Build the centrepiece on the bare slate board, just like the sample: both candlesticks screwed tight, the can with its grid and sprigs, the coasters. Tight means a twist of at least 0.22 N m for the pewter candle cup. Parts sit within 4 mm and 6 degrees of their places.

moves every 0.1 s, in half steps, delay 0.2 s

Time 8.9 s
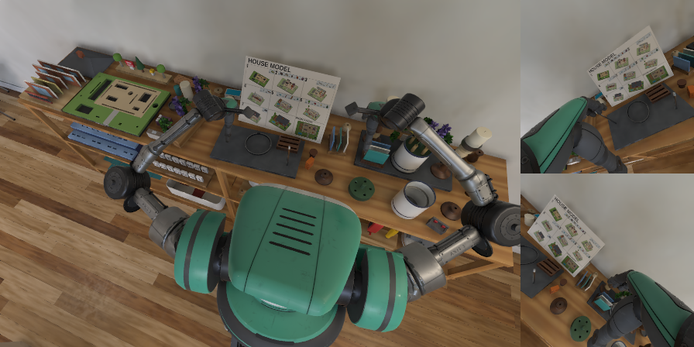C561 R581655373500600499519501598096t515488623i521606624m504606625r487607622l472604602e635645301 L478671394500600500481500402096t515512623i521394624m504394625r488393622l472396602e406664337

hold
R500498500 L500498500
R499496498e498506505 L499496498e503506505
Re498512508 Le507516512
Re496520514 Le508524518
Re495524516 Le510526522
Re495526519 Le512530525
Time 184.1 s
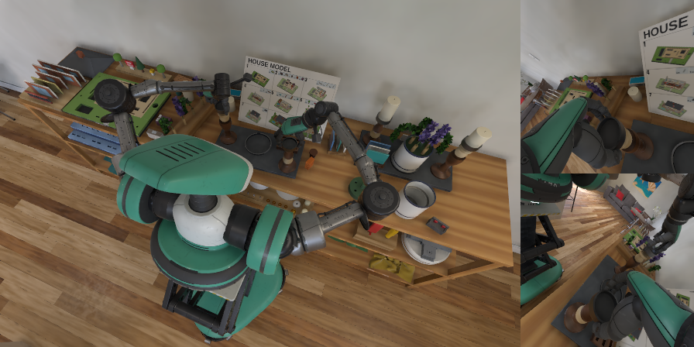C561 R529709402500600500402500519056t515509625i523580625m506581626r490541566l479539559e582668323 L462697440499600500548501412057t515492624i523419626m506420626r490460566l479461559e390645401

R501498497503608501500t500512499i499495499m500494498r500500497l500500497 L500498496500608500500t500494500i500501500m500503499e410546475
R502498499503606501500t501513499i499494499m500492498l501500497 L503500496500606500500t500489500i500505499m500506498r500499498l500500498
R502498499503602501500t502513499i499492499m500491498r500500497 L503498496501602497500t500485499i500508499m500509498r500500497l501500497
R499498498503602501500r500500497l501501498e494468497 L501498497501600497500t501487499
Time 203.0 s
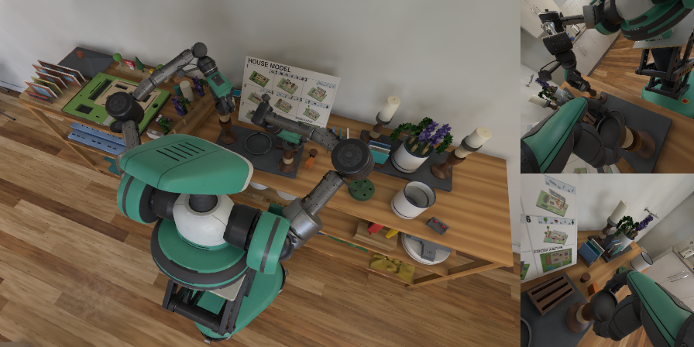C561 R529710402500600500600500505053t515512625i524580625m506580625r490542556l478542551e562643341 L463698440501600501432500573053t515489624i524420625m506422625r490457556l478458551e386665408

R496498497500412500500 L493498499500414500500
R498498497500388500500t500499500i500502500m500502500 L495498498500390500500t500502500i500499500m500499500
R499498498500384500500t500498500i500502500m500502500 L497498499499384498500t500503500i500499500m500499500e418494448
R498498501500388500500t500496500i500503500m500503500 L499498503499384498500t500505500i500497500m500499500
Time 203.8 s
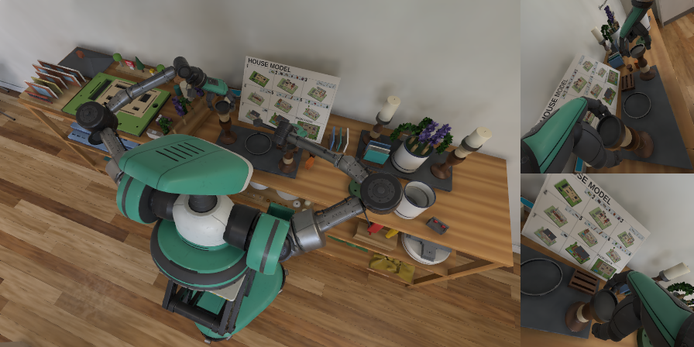C561 R529710402500600499540501591063t516507625i524585625m506585625r490542556l478542551e578651318 L462697440499600500404499472063t515494624i524415625m506416626r490457556l478458551e366664396

R503498501501400502500r500498507l501499503 L502498499500400500500t500499500m500498500r500501502l500501501
R501500502501402502500t500501500r500499504l501498503 L501500502498402501500r500502506l501502505
R499500503501402502500l501498503e506536522 L501502502498402501500r500501504l500501504e562448520
R501500502498400501500r500500502l501498503 L501500502498398501500r500503504l501501506
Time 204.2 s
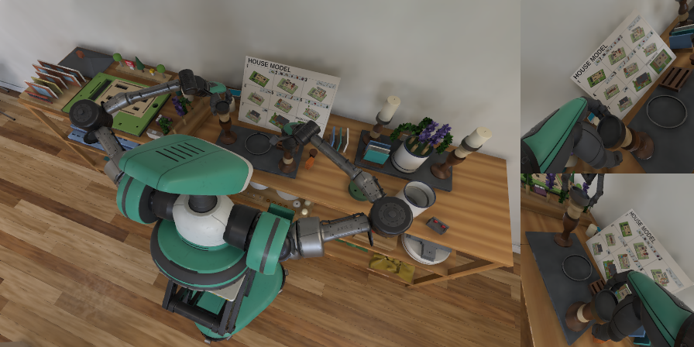C561 R529710401501600499468501595064t515507625i524586625m506586625r490541560l478540554e584661308 L462697440500600500448500415064t515494624i523414625m506415626r490457556l478459551e367658395

R501500502498394501500l500500502 L500498500501392502500r500502504
R500500500500394500500r500500502 L500500500499396503500l501501504e595458522
R498500501501430502500r500500502l500501501 L500502500499432503500l500500502
R498498501501472502500 L499500498498472501500r500500502
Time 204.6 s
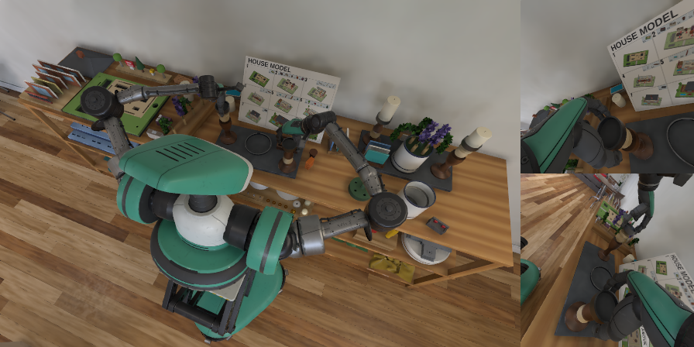C561 R529710401501600500413501550063t515507625i524586625m506586625r490541564l479538558e584667316 L462697440501600500518500402064t515493624i523414625m506414626r490461562l479461557e381648399

Rl500501501 Lr500499501
Lt501499500r500499501
Rl500500501 Lr500499501
hold
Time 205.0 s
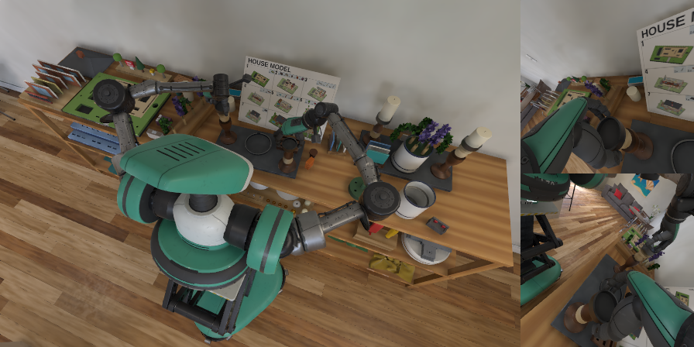C561 R529710402499600500402499521063t515507625i524586625m506586625r490541566l479539559e582668322 L462697440500600500547500412064t515493624i523414625m506414626r490461565l478461559e389645401

R500500500500498500500t500504500i500495500m500495500 L501500502500498500500t500495500i500505500m500505499
R499500498499496498500 L500498500500494500500
Ri500495500m500495500 L499498498500496500500t500499500i500505500m500505500
R500500500500502500500t500498500i500495500m500495500 L500500500500502500500t500501500i500505500m500505500
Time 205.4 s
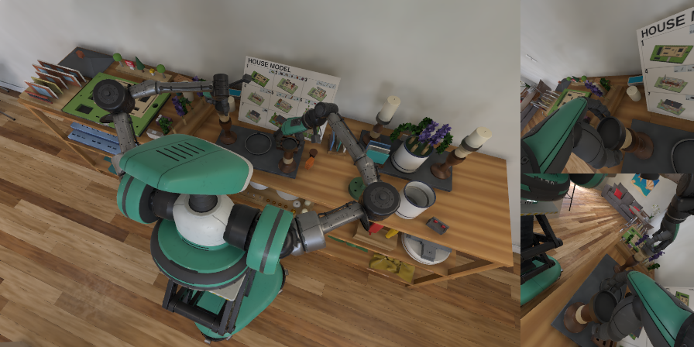C561 R529710402500600500402499520062t515508625i524585625m506585626r490541566l479539560e582668322 L462697440500600500547500412063t515492624i523415625m506415626r490460566l478461559e390645401

R500500500500528500500i500495500m500495500 L500500500500530500500i500505500m500505500
R500500500500570500500t500501500i499500500m500499500 L500500500500572500500i500501500m500505500
R501498497500600500500t500507500i499498500m500498499r500500499l500500499 L500498496500598500500t500495500m500501500e412534478
R501498497503606501500t501512499i499496499m500496498r500500497l501500497 L500498496502604499500t500490500i500503500m500502500r500500498l501500498
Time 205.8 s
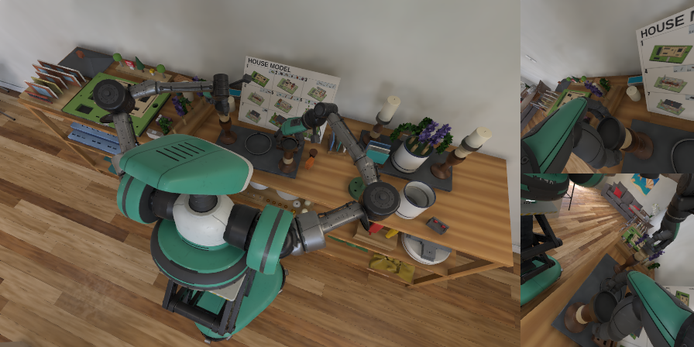C561 R529710402500600500403500526057t515507625i524579626m506580626r490541566l479539560e583668321 L462698440500600500542500409057t515493624i523421625m506421625r490460566l478461559e388645401

R501498497503602501500t501513499i499493499m500493498 L503498496502602499500t501485499i500507499m500505498r500500497
R500498500503600501500m500492498r500500497l501501497e498476476 L501498497502600499500t501488499m500507498l501500497e436548476
R500498500501600502500t501511499i499491499m500490498r499500497l501500497 L501498497502600499500t501488499i499510499m501509498r500500497
R501498497502604499500l500500498 L501498497501602497500r500500497l501500498
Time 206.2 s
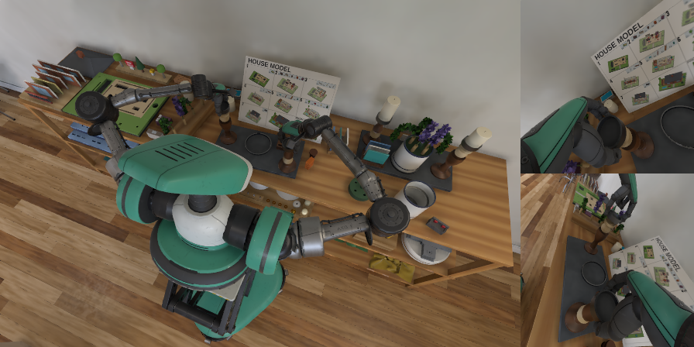C561 R529710402500600499444501583054t514511624i524580625m506581625r491541563l479539557e585666310 L462697440499600500472500404054t515489624i524419626m506420626r490460564l479461558e372654397

R501498497502608499500r500500497l500500498 L501498497501606497500l500500498
R501498497502610499500e468444566 L500498496501608497500t501489499m500509498r500500497l500500498e506524510
R500496496500610500500r500501497l500501498 L498498497500610500500
R500496496500610500500e446444588 L498496497500612500500r500499497l500499498
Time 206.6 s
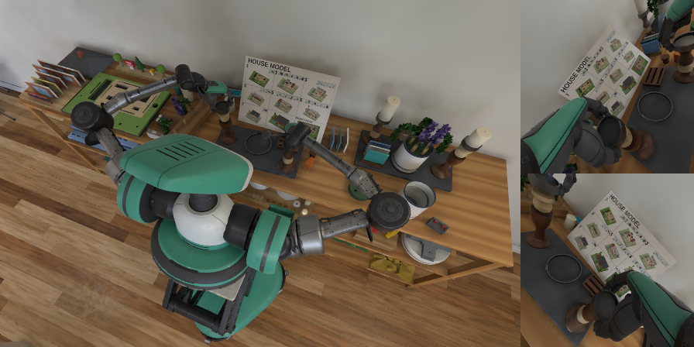C561 R529710402500600500514500599053t515511624i524579625m506580625r490540560l479539554e583660313 L462698440499600500415500447054t515489624i524419625m506421625r490460561l479461555e365662395

R498498497499612498500 L498498497500614500500
R498496497499614498500r500501498l500501499e430464592 L497498495499614498500e577502546
R497498495499614498500e422458578 L497498495500614500500r500499498l500499498
R497496495499582498500 L497496495500582500500
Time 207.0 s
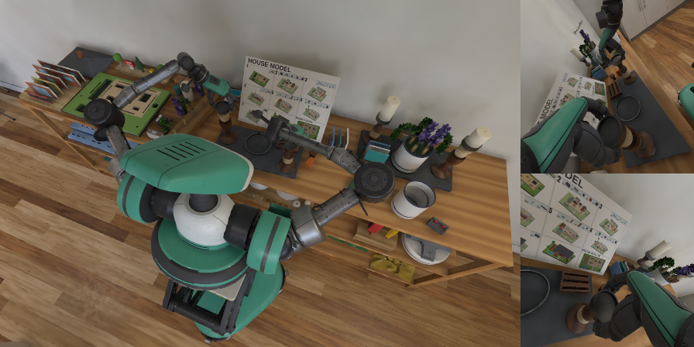C561 R529710402499600500580501560053t516511624i524579625m506580625r490541558l479540552e573649330 L463698440499600501403499524054t516488624i524419626m506421625r490459558l479460553e373665401

R495496496499538498500t500512499r499501499l500501499 L496496497498538501500
L496496497498510501500r499498499
hold
R497498499500500500500
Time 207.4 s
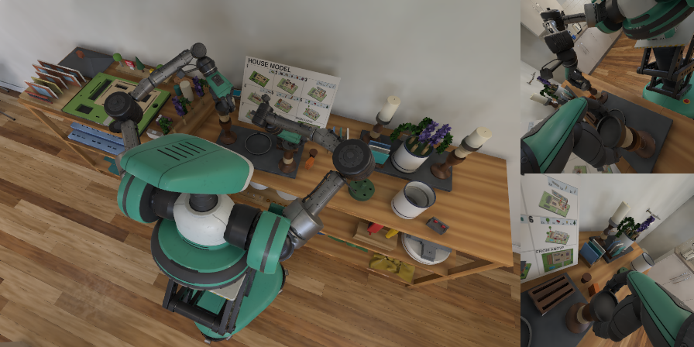C561 R530710402500600500600500506053t516511624i524579625m506580625r490542556l478541551e562644341 L463698440501600501431500572054t515489624i524419626m506421625r490459556l478459551e386665408

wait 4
R497498499
hold
hold
Rt499512499i500492499m500492499r500501500
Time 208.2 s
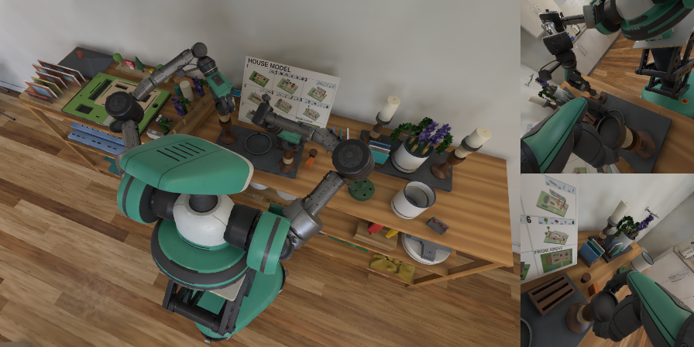C561 R530710402500600500600500506053t516511624i524579625m506579625r489543556l478542551e562644341 L463698440501600500432500573054t515489624i524419626m506421625r490457556l478459551e386665408

R496498497500502500500t499507500i500495500m500495500 L495496498t500493500i500506500m500505499
R495496496500504500500t500501500i500499500m500499500r500499500e494494501 L495496498498504501500t500499500i500501500m500501500
R495496496499486498500t500499500i499501500m500501500r500499500e493480488 L495498498498488501500t500501500i500499500m500499500
R496498497499444498500t500498500i499501500m500501499e517482461 L495498498500444500500t501502500i500499500m500499500
R496498497500404500500t500498500i500502500m500502500 L493498499500404500500t501502500i500498500m500498500
R496498497500388500500t500497500i500502500m500502500 L495496498499386498500t500503500i500498500m500499500
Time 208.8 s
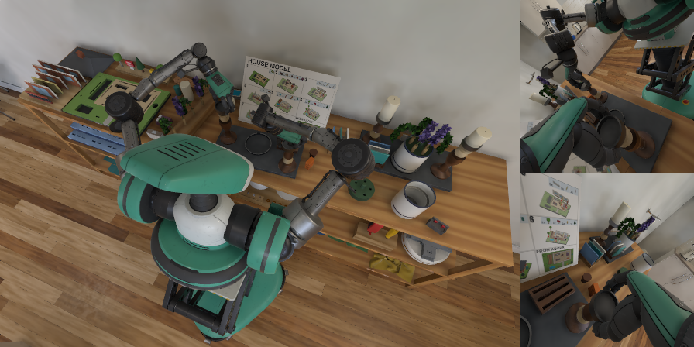C561 R529710402500600500599500513057t516509624i524581625m506581626r490542556l478542551e561642340 L463698440500600500427500568057t515490624i524418626m506419626r490457556l478459551e386665408

R499498498500386500500i500503500m500503500 L500498500497384499500t500503500i499497500m500499499e426490450
R500500500500388500500 L501498502499386498500
R500500500500388500500 L500498500499388498500
R499500498500392500500i500502500m500501500r500499504l500499503e543558425 L501498497499392498500i500500499m500498500r500502502l500501501
